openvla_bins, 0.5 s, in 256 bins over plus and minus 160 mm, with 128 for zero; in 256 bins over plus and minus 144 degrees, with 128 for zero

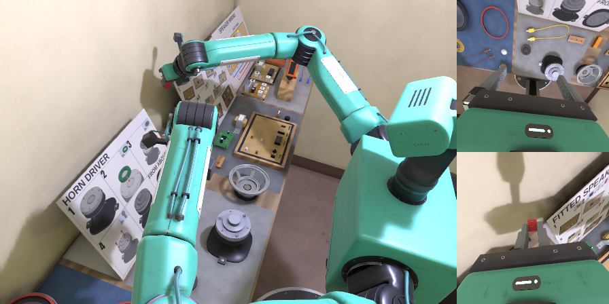R -208 -244 1217, -52 18 84, 77 -34 55, 19. L -85 95 801, -12 73 67, 30 -62 73, 110. Base. Camera 950, 12 -73 -67

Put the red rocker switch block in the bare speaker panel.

201 113 149 110 143 142 23 128 128 128 128 128 128 255 128 128 128
